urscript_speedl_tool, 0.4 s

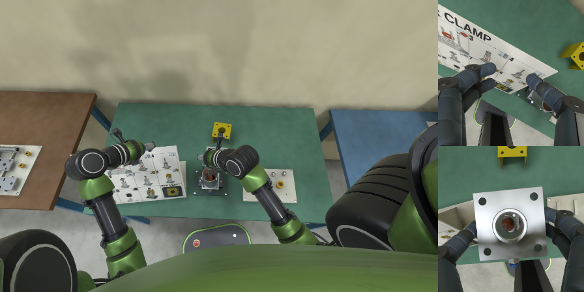R -10 723 311, -1 91 41, 100 4 -6, 77, tips 0 -48 145, 12 46 147, -12 47 147. L -275 660 303, -6 92 40, 88 -14 46, 39, tips 0 29 146, 12 -27 146, -12 -28 146. Base. Camera 1001, 0 89 45, 100 0 0

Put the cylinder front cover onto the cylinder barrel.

speedl(in_tool([-0.033, -0.028, 0.022, -0.03, 0.02, -0.05]), a=5) # right
rq_move(129) # right
set_thumb([0.000, 0.000, 0.000]) # right
set_index([0.000, 0.000, 0.000]) # right
set_middle([0.000, 0.000, 0.000]) # right
speedl(in_tool([0.000, -0.001, 0.000, 0.00, 0.00, 0.00]), a=5) # left
rq_move(174) # left
set_thumb([0.000, 0.000, 0.000]) # left
set_index([0.000, 0.000, 0.000]) # left
set_middle([0.000, 0.000, 0.000]) # left
set_base([0.000, 0.000, 0.000])
